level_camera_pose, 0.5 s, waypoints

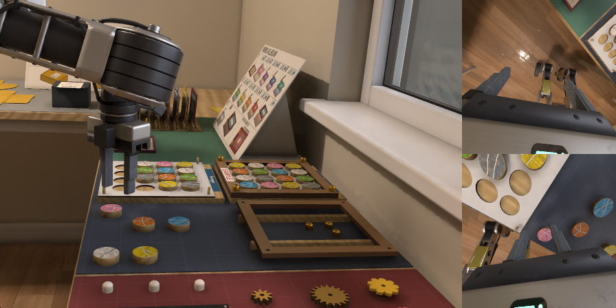R -184 333 927, 0 100 1, 84 0 -55, 45. L -458 135 1252, 0 100 0, 62 0 -79, 110. Base. Camera 384, 2 27 96, 100 -7 0
R454583482500600501584500445045 L386534563500600500562500421110 B500500500

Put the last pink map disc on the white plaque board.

R452588475500600500584500446045
